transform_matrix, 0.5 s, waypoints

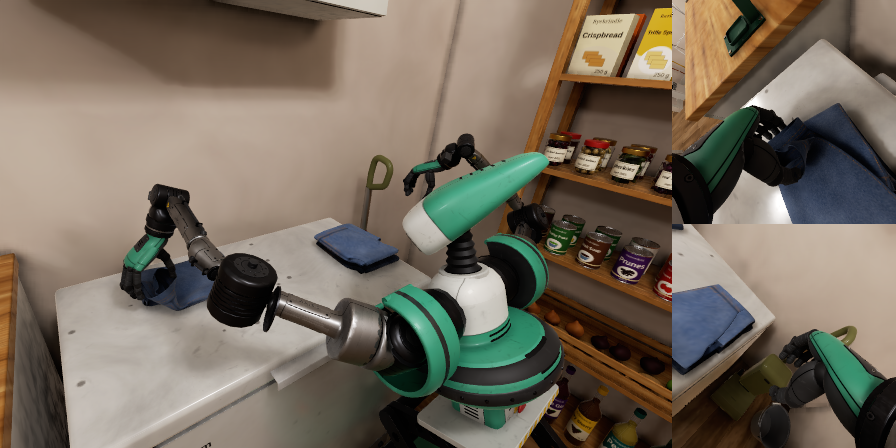R 482 -289 1042, 6 1 -100, 97 25 6, 46, tips 14 16 124, 21 77 126, 4 78 126, -12 78 122, -27 80 109. L 629 506 909, 0 -23 -97, -1 -97 23, 64, tips 15 -7 125, 21 -86 125, 4 -86 125, -13 -86 122, -28 -89 109. Base. Camera -138 620 1420, 67 -60 -44, -64 -77 8
right matrix: -0.254 0.965 0.063 0.482 0.967 0.254 0.006 -0.289 -0.011 0.063 -0.998 1.042; gripper: 0.046; thumb: 0.014 0.016 0.124; index: 0.021 0.077 0.126; middle: 0.004 0.078 0.126; ring: -0.012 0.078 0.122; little: -0.027 0.080 0.109
left matrix: 1.000 -0.009 -0.005 0.629 -0.010 -0.974 -0.228 0.506 -0.003 0.228 -0.974 0.909; gripper: 0.064; thumb: 0.015 -0.007 0.125; index: 0.021 -0.086 0.125; middle: 0.004 -0.086 0.125; ring: -0.013 -0.086 0.122; little: -0.028 -0.089 0.109
base: 0.000 0.000 0.000

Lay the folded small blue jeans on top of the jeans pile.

right thumb: 0.015 0.016 0.124; middle: 0.004 0.077 0.126; ring: -0.012 0.077 0.122
left matrix: 1.000 -0.010 -0.007 0.629 -0.011 -0.992 -0.126 0.509 -0.005 0.126 -0.992 0.916; gripper: 0.065; middle: 0.004 -0.087 0.125; ring: -0.013 -0.086 0.121
